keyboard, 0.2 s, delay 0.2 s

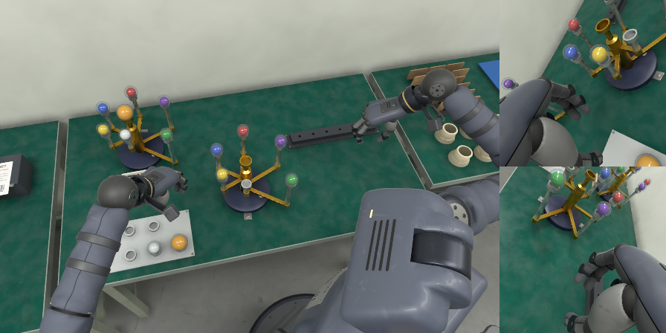R 338 805 599, 0 100 0, -100 0 5, 37, tips 15 21 124, 24 73 125, 6 73 125, -10 41 66, -22 39 59. L -185 800 407, 0 100 0, -43 0 -90, 47, tips 15 -16 125, 24 -78 126, 6 -78 125, -10 -40 66, -21 -39 60. Base. Camera 1008, 1 85 53, 100 -1 0

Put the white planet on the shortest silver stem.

R> x1 L> a27 f42 s21 e3
